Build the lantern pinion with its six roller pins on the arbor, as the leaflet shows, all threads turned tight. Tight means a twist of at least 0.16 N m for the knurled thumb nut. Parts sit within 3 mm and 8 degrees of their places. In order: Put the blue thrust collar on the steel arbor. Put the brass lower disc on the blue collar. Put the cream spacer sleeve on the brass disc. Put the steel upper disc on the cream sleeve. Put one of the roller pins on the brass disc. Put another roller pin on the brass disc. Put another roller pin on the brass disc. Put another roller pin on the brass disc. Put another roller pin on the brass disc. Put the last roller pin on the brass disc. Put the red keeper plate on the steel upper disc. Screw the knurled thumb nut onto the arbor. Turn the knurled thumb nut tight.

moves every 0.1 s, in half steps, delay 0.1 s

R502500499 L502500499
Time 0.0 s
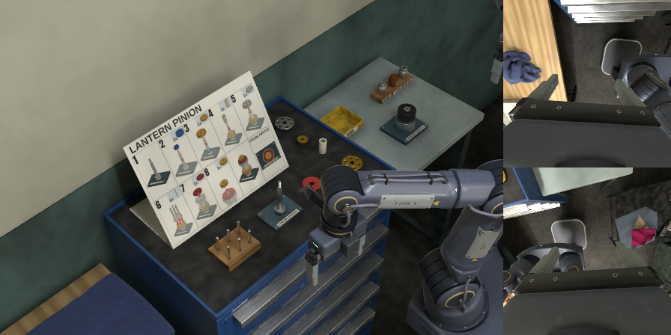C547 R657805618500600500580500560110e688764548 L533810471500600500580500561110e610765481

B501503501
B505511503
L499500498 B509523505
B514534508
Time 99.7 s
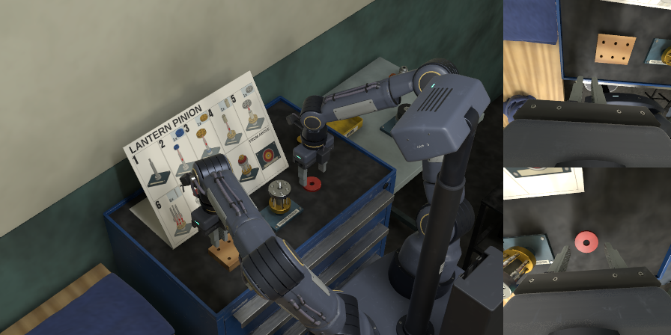C547 R531872592500600500573500569065e599777576 L471842514500600500572500569015e502772443

R502498499 L502498499
hold
R500508500
R501522497
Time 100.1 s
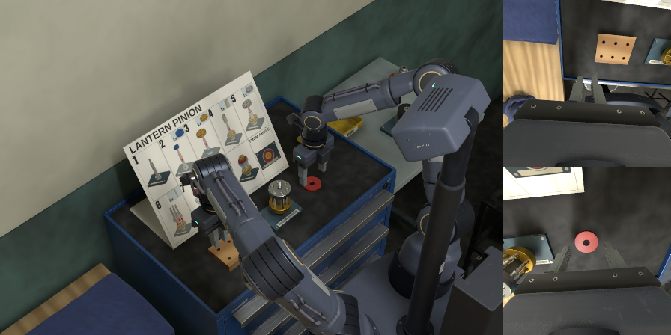C547 R531871592500600500573500569065e599777576 L471842514500600500573500569015e502773443

R501534497
R499536498
R500530500
R502514499
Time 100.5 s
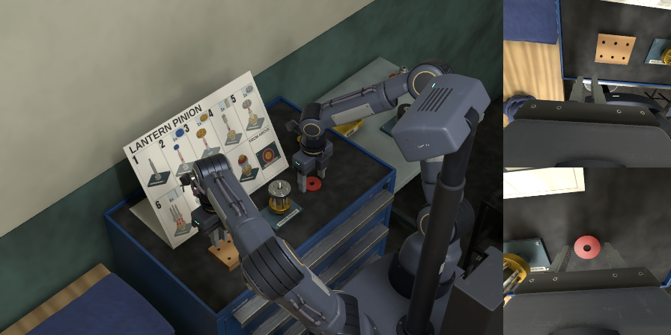C547 R530878592500600500573500569065e596778578 L471842514500600500572500569015e502773443

hold
hold
hold
R502498499500500500460
R502498499500500500460
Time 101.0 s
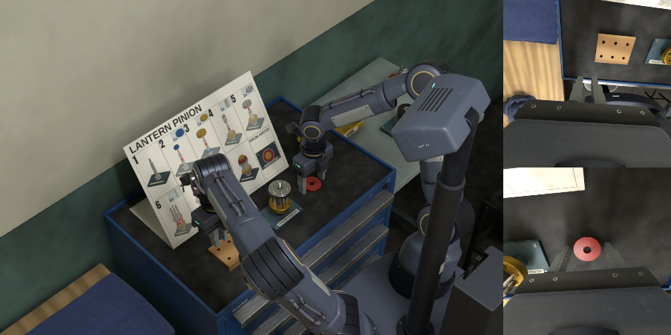C547 R530879592500600500573500569065e595779578 L471842514500600500572500569015e502772443

R502498499500500500460
R502498499500500500460
R502498499500500500460
R502500499500500500490
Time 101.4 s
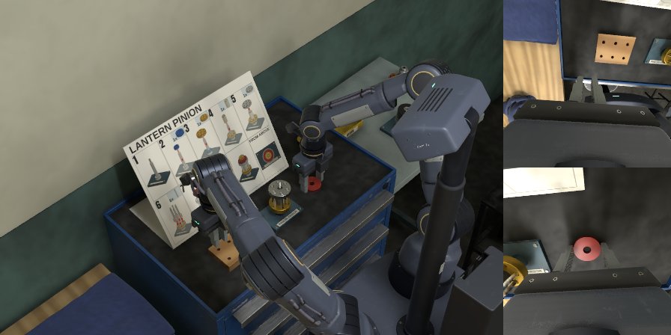C547 R530879592500600500573500569051e595779578 L471842514500600500572500569015e502773443

R502500499500500500490
R502498499500500500490
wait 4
R502480499501494502500
R502458499501486502500
R502432499500478500500
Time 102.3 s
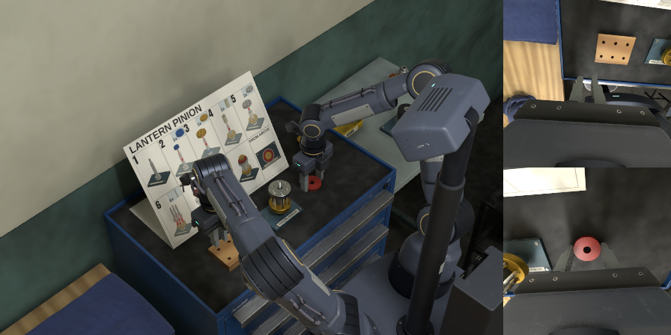C547 R530877592500600500571500571051e596778578 L471842514500600500572500569015e502773443

R499418496499474498500
R486410483500468500500
R473416468500466500500
R458428449500466500500
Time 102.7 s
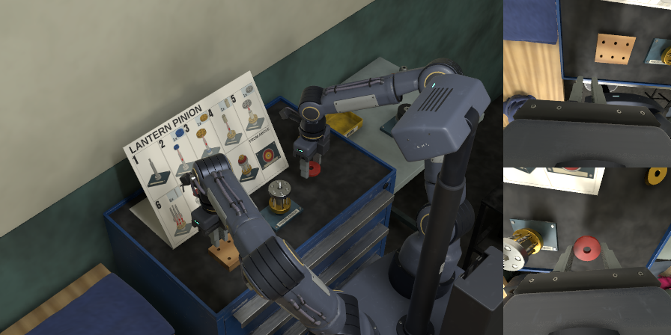C547 R528860589500600500555500584051e601775574 L471842514500600500572500569015e502773443

R449442440500468500500
R443448435500468500500
R442452433500468500500
R446456435500468500500
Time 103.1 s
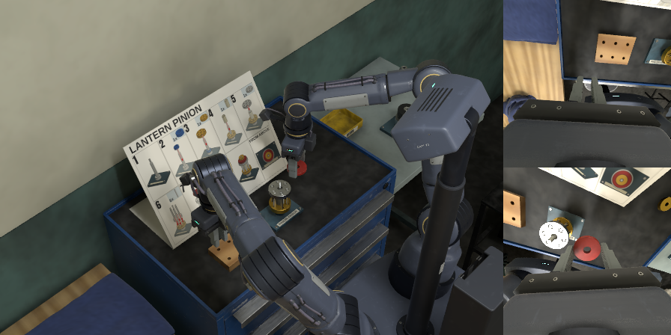C547 R518848577500600500534500594051e596775572 L471842514500600500572500569015e502773443

R451464439500470500500
R465488456500474500500
R481516476500480500500
R494520492498488501500
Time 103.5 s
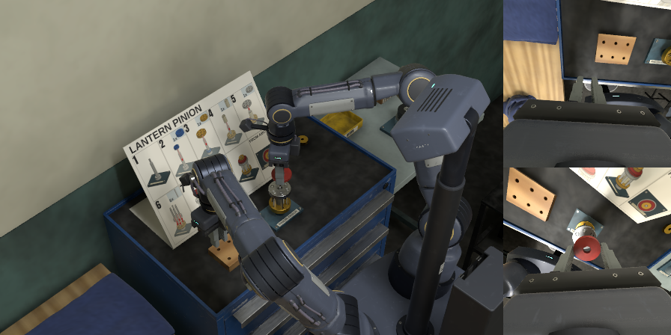C547 R508844567501600501515499599051e587776571 L471842514500600500572500569015e502773443

R501508497
hold
hold
hold
hold
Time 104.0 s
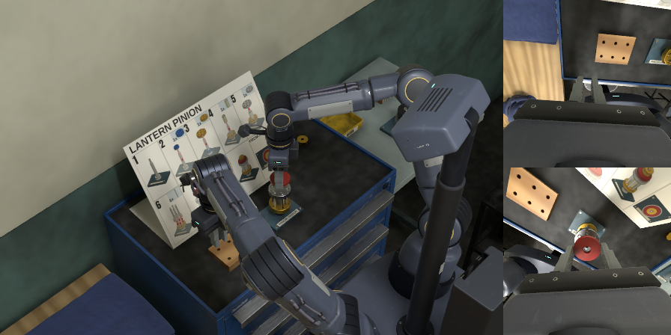C547 R508846566500600500511500599051e585777572 L471842514500600500572500569015e502772443

hold
R504498499
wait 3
R500506500
R499512498
R500516500
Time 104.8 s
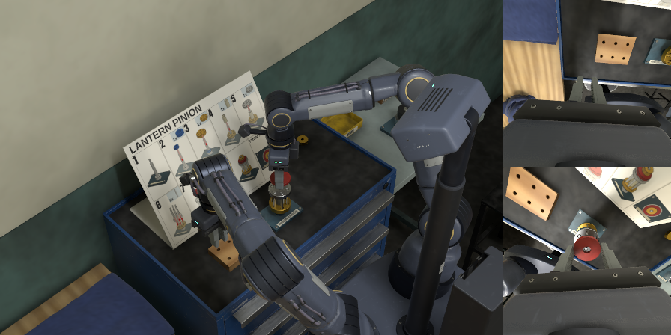C547 R508846566500600500511500599051e585777572 L471842514500600500572500569015e502773443

R502518499e497506509
R503520501
R503520498
R502518499
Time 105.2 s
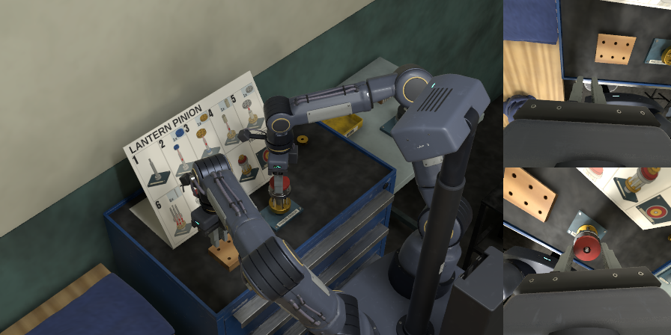C547 R508850566500600500511500599051e585778573 L471842514500600500572500569015e502772443

R502518499
hold
R504504499
hold
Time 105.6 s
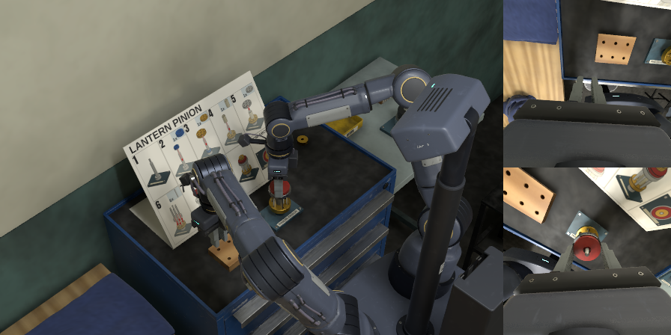C547 R508854566500600500511500599051e584778574 L471842514500600500572500569015e502772443

hold
R502500499500500500512
hold
hold
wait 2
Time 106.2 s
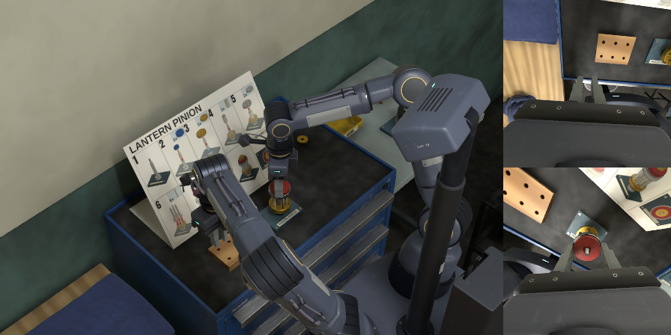C547 R508854566500600500511500599051e584778574 L471842514500600500572500569015e502772443

hold
R503498501
hold
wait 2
R502478499
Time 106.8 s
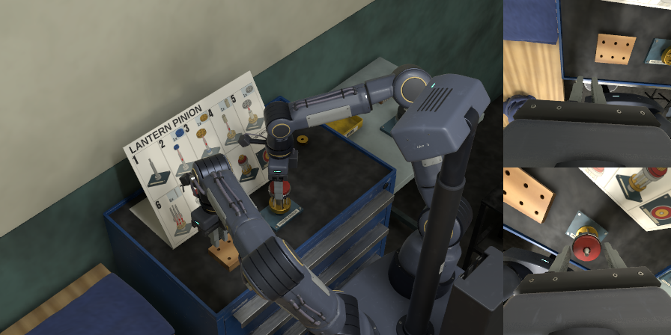C547 R508854566500600500511500599063e584778574 L471842514500600500572500569015e502772443

R504456502500498500482
R509446523500490500500
R517456549500480500500
R523480576500470500500
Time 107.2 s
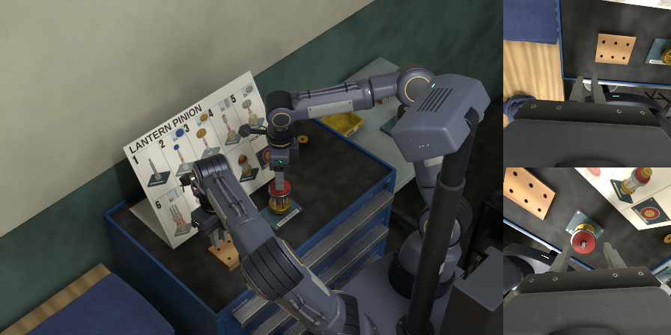C547 R509846569500600500507500600063e586777573 L471842514500600500572500569015e502772443

R529502592500464500500
R532514599500460500500
R532516599500460500500
R531516602501460502500
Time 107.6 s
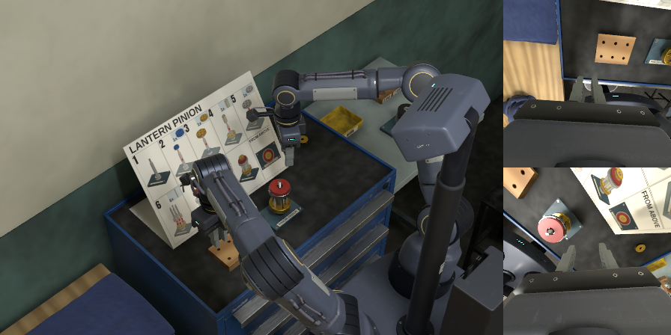C547 R514846588500600499481501598045e591779578 L471842514500600500572500569015e502772443

R529516599500462500500
R530516601502460499500
R529516599502460499500e509530538
R531516598501460502500e508534540
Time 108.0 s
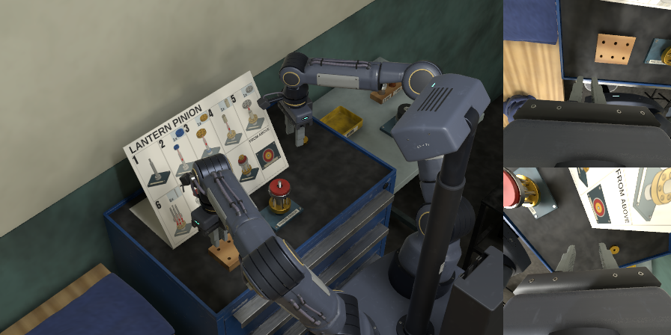C547 R520850609501600500454501589045e594783584 L471842514500600500572500569015e502772443

R530518596501462502500
R528526590501460502500
R523536576500460500500
R516554552502460499500
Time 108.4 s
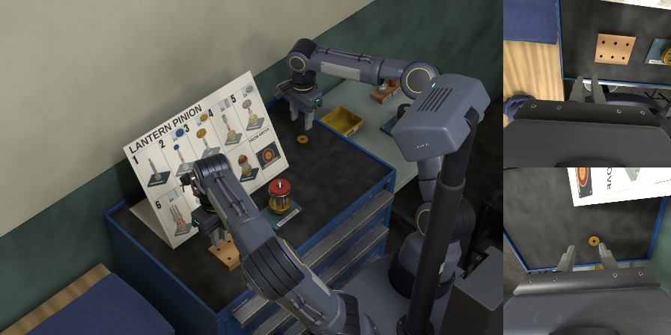C547 R525854629500600499431500573045e595790592 L471842514500600500572500569015e502773443

R509568528503464501500
R503566508501472502500
R503552501500480500500
R501526497500488500500
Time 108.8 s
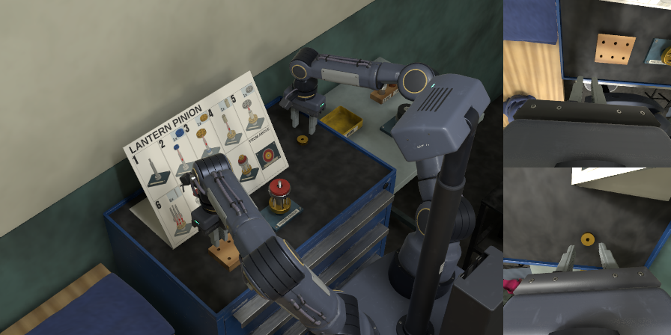C547 R527867634500600499417500555045e595796597 L471842514500600500572500569015e502773443

hold
R502500499
hold
R502502499
R501516497
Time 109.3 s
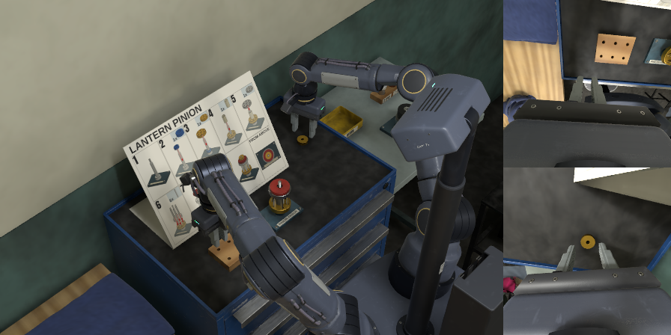C547 R527870634500600500415500552045e595797598 L471842514500600500572500569015e502773443

R498534497
R498542497
R499540498
R502522499
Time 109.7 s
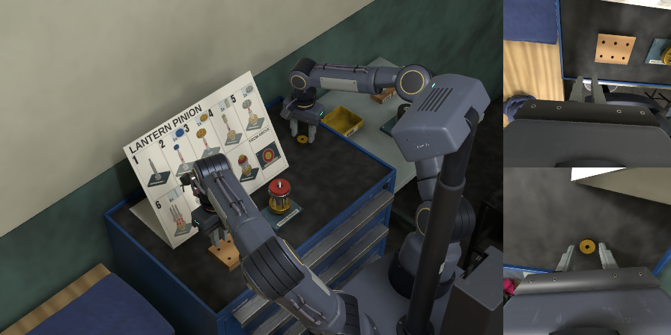C547 R526876634500600500415500552045e594799600 L471842514500600500572500569015e502773443

R501508497
hold
hold
R502498499
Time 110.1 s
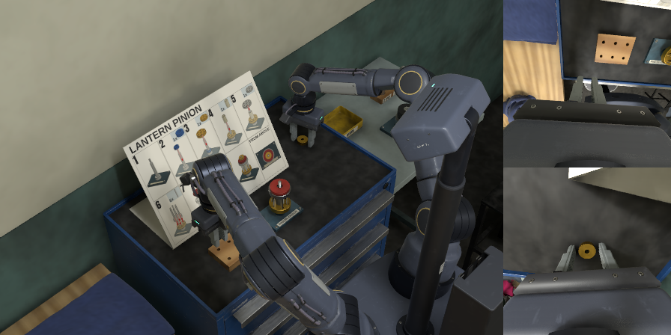C547 R526879634500600500415500552045e594800600 L471842514500600500572500569015e502773443

hold
R502498499500500500460
R502498499500500500460
R502498499500500500460
hold
R502498499500500500460
hold
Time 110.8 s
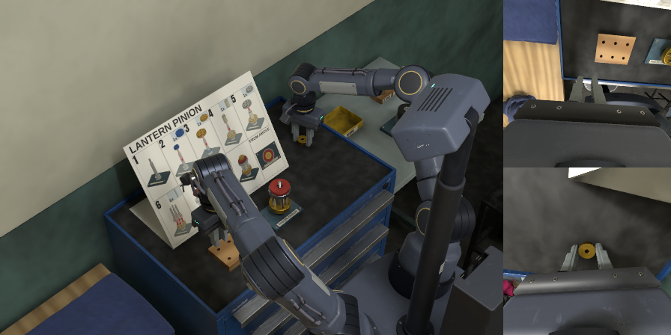C547 R526879634500600500415500552031e594800600 L471842514500600500572500569015e502773443

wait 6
R501498497
hold
hold
hold
R501478497501492502500
R502454499501484502500
R507428503502474499500
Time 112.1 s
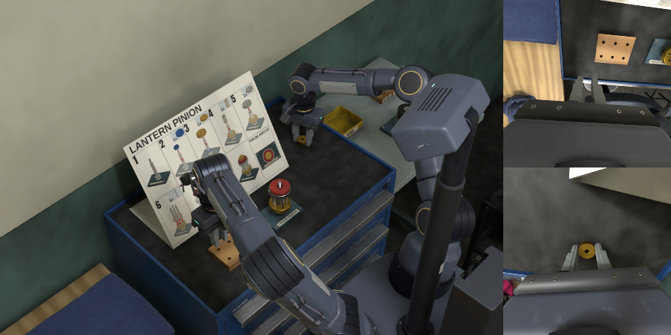C547 R526878634500600500414500550031e594800600 L471842514500600500572500569015e502773443

R511414505500468500500
R513410501500464500500
R514420493500462500500e513486491
R502440464500460500500
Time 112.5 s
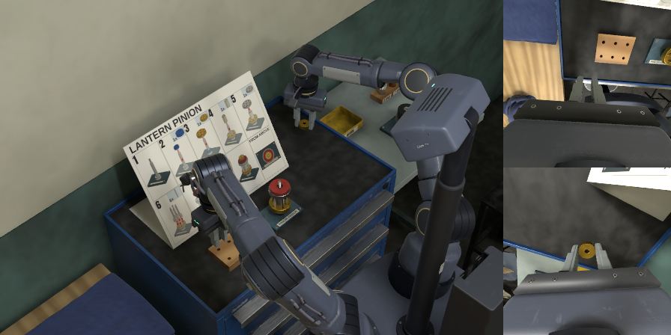C547 R528861635500600500405500531031e596795597 L471842514500600500572500569015e502773443

R490456439500460500500
R478468418499462498500
R475474410499462498500
R473478407500462500500
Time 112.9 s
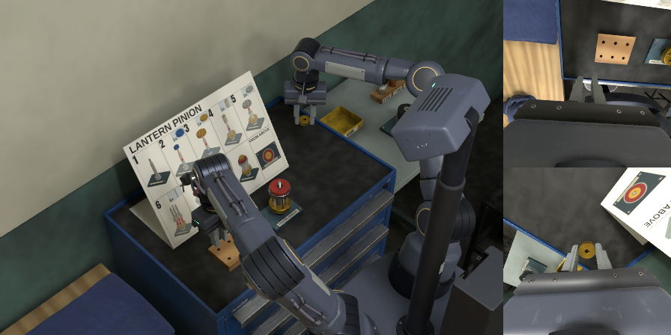C547 R526852624500600500400500503031e598791594 L471842514500600500572500569015e502773443

R473478404500462500500
R471480401500460500500
R471480401498460501500
R471480401498462501500
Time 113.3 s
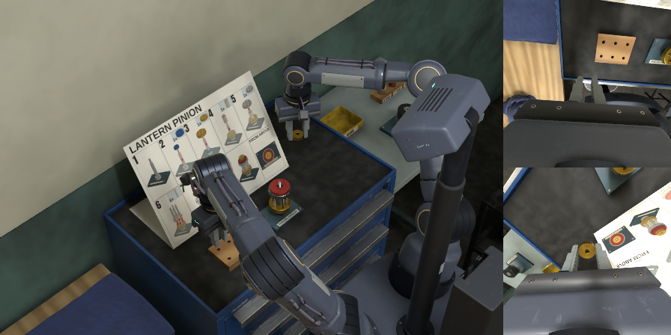C547 R520848605501600501403501475031e597787589 L471842514500600500572500569015e502773443

R473478400500462500500
R472480403500462500500
R472480403500462500500e464502493
R472484406498462501500
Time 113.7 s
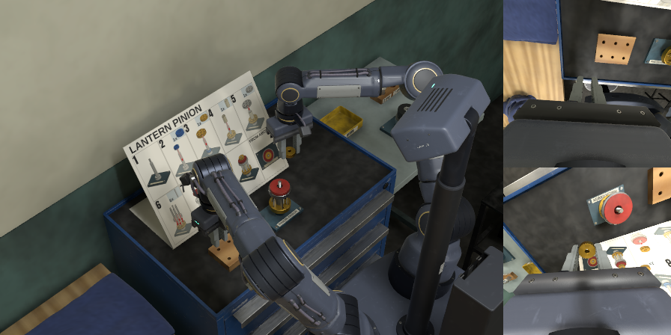C547 R514844585500600501414501450031e592785586 L471842514500600500572500569015e502773443

R474490413498464501500
R484508438500468500500
R493522468500474500500
R499522488
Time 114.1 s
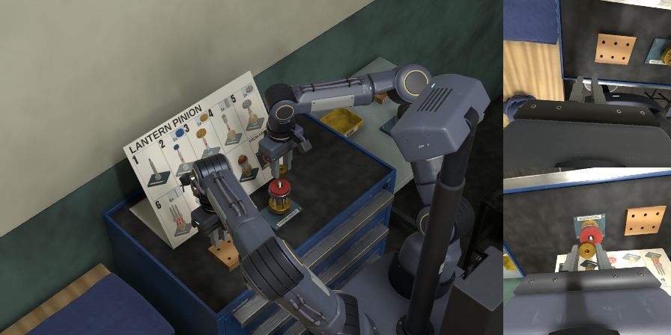C547 R508842568500600501429501429031e585786585 L471842514500600500572500569015e502773443

hold
R502498499500500500500
hold
hold
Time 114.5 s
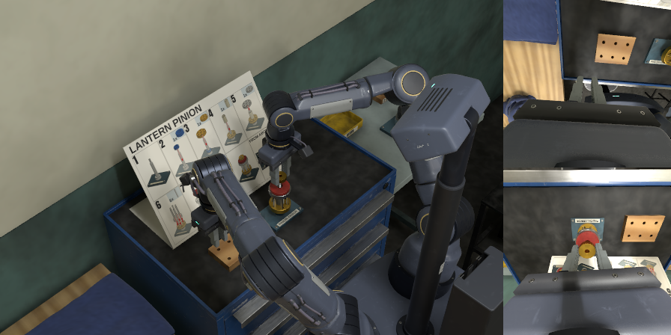C547 R508845566500600500434500425031e584787585 L471842514500600500572500569015e502773443

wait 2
R504500499
hold
R503500501
R503498501
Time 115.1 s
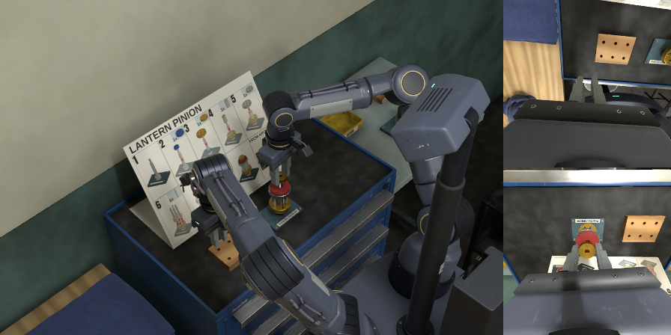C547 R508845566500600500434500425031e584787585 L471842514500600500572500569015e502773443

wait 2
R499504498
R499510498
R499512498
R502514499
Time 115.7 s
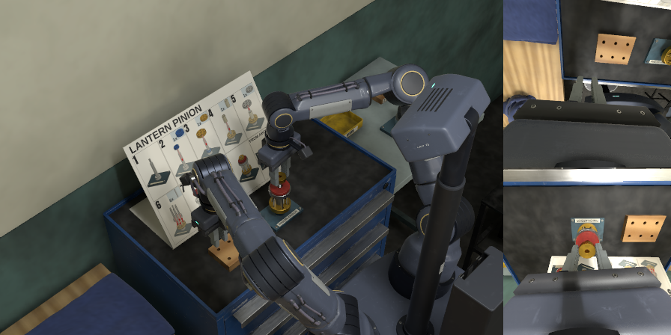C547 R508846566500600500434500425031e583787585 L471842514500600500572500569015e502773443

R503514498
R504514499
R502508499
hold
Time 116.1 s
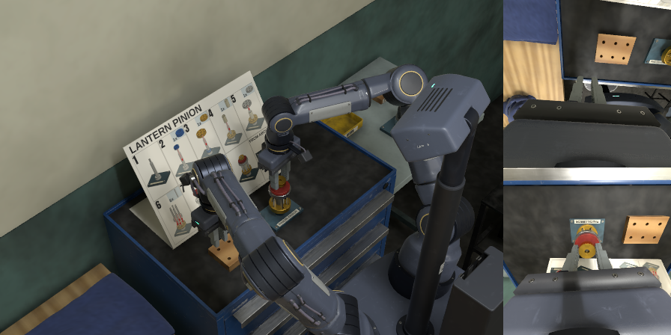C547 R508850566500600500434500425031e583788586 L471842514500600500572500569015e502773443

hold
R502502499500546500500
R502502499500592500500
R502502499500612500500
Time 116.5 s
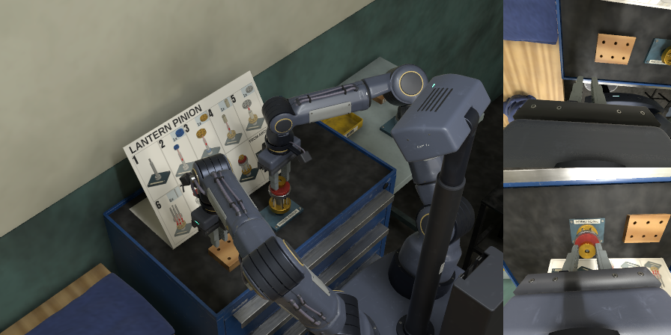C547 R508850566500600500426500433031e583787585 L471842514500600500572500569015e502773443

R502502499500616500500
R502502499500616500500
R502502499500618500500e501484480
R502502499502616499500
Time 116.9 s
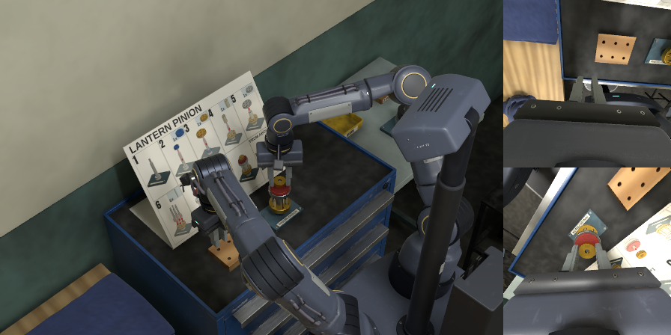C547 R508850566500600500400500507031e584782580 L471842514500600500572500569015e502773443

R502502499502616499500
R502502499500620500500
R502502499500618500500
R502502499500616500500
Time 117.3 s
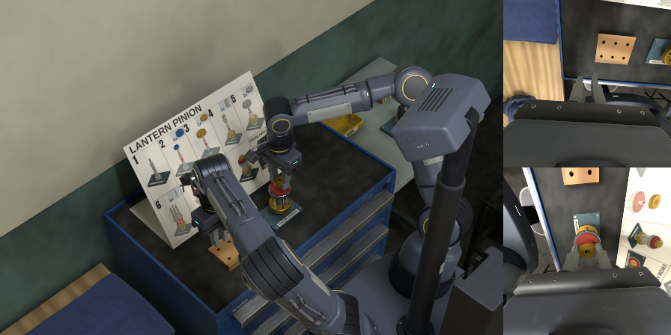C547 R508850566500600500438500578031e584779575 L471842514500600500572500569015e502772443

R502500499500616500500
R502500499502616499500
R502500499502616499500
R502500499502618499500e499492481
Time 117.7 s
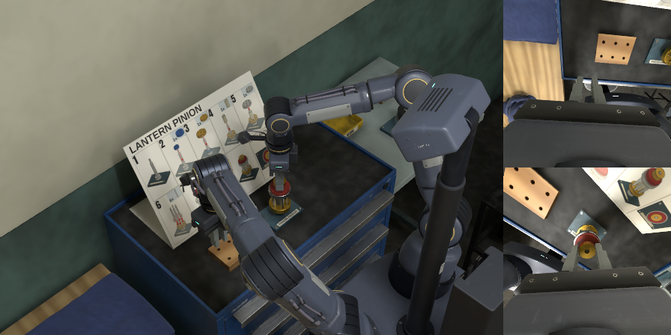C547 R508850566500600500515500599031e584776570 L471842514500600500572500569015e502772443

R502500499503616501500
R502500499501614502500
R502500499500614500500
R502500499500616500500
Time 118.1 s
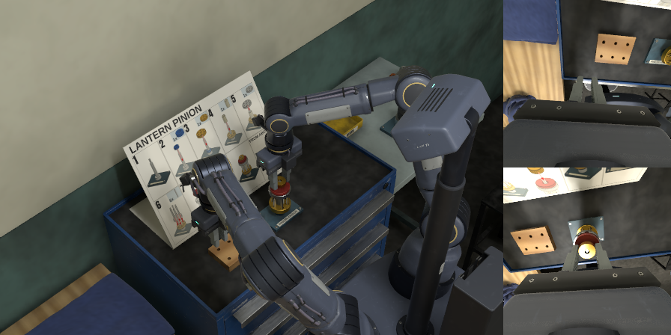C547 R508850566500600500583500556031e584774566 L471842514500600500572500569015e502773443

R502500499502616499500
R502500499502616499500
R502500499500616500500
R502500499500616500500
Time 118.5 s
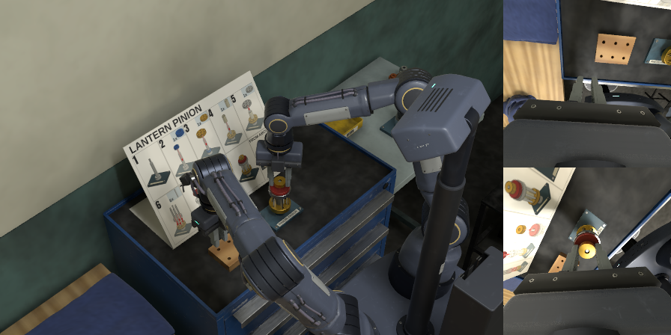C547 R508850566500600500597500478031e583772561 L471842514500600500572500569015e502773443

R502500499500616500500
R502500499502618499500
R502500499502612499500e495496482
R502500499501586502500
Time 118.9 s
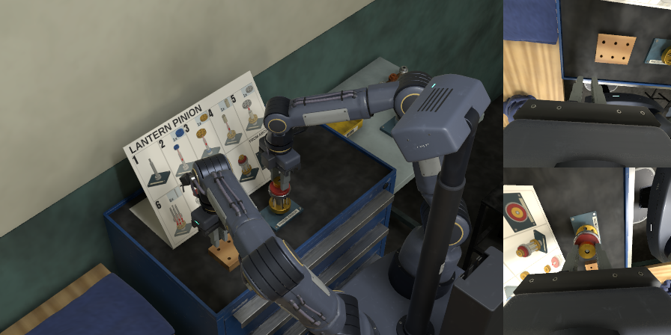C547 R508850566500600500549500413031e582771555 L471842514500600500572500569015e502773443

R502500499501560502500
R502500499500544500500
R502500499500540500500e489496466
R502502499502542499500e477492431
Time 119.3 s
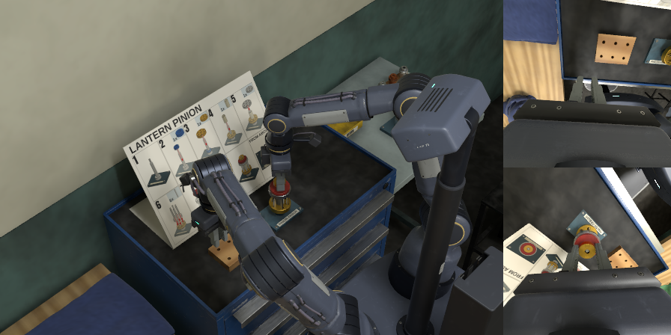C547 R508850566500600500502500400031e582770553 L471842514500600500572500569015e502773443

R502502499502542499500e467496402
R502502499502546499500e456504387
R502502499502548499500e447518381
R502502499502548499500e439532382
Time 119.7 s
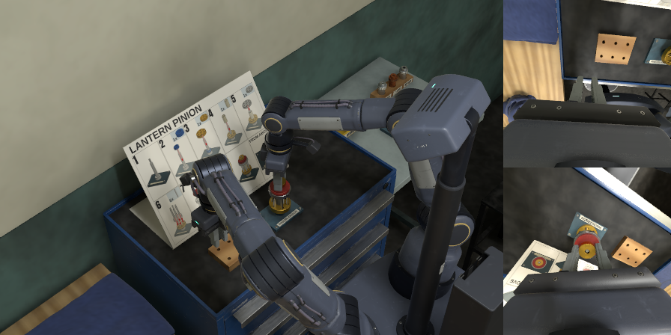C547 R508850566500600500471500404031e576770536 L471842514500600500572500569015e502773443

R503502501502548499500e433548384
R502500499503534501500e448542417
R502500499503516501500
hold
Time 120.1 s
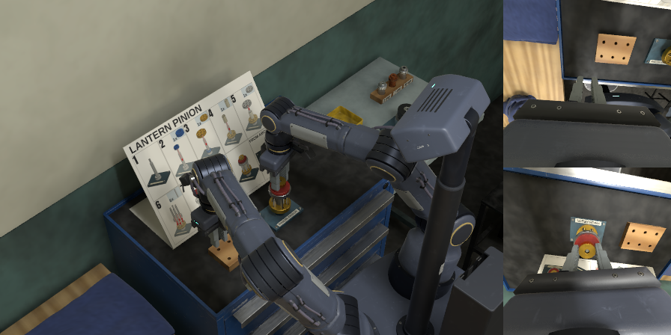C547 R508850566500600500443500418031e565777515 L471842514500600500572500569015e502773443

hold
R502500499500498500510
hold
hold
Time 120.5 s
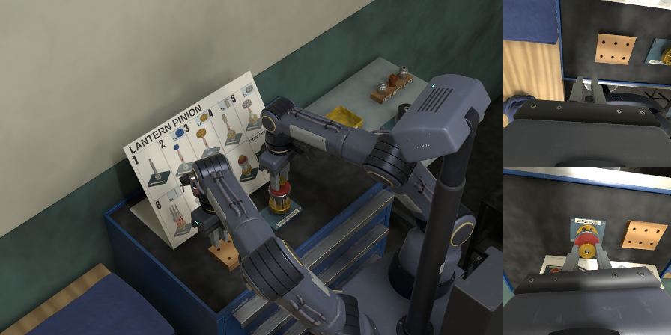C547 R508850566500600500442500419030e565777514 L471842514500600500572500569015e502773443

R502500499500500500500
R503500501500498500500
R504498502500468500500e494506495
R504498502500422500500
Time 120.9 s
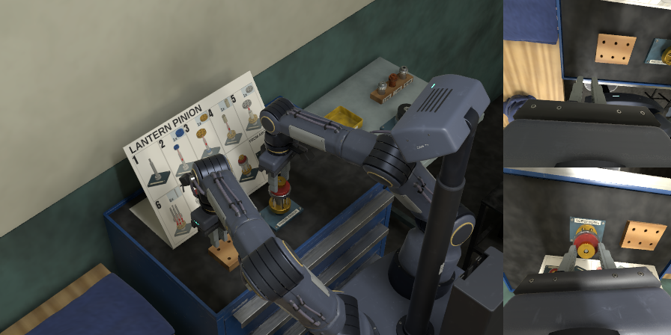C547 R507850566500600500444500417041e564777514 L471842514500600500572500569015e502773443

R504498499500392500500e516484523
R504498499498384501500e529474543
R504500499500386500500
R503498501500384500500
